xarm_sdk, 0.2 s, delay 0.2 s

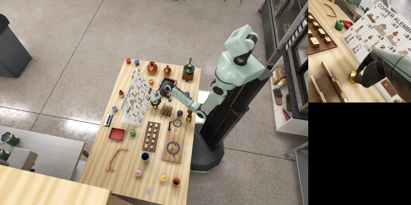R 362 -381 51, 2 -1 -100, 95 -32 2, 2, tips 19 40 149, 22 70 150, 8 52 80, -13 50 71. Base. Camera 738 443 1634, -20 -46 -86, -89 45 -3
arm.set_servo_cartesian([362.3, -380.9, 50.7, 178.7, 0.1, 71.4])
arm.set_gripper_position(15)
arm.move_thumb(19.2, 39.9, 148.6)
arm.move_index(21.8, 70.0, 150.3)
arm.move_middle(8.3, 52.2, 79.8)
arm.move_ring(-13.4, 49.6, 71.2)
base.move(0.0, 0.0, 0.0)

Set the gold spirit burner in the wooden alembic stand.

arm.set_servo_cartesian([362.3, -380.8, 54.5, 178.8, 0.1, 71.4])
arm.set_gripper_position(0)
arm.move_thumb(21.0, 49.3, 146.4)
arm.move_index(22.5, 61.6, 148.0)
arm.move_middle(8.4, 53.1, 76.6)
arm.move_ring(-13.4, 50.5, 68.2)
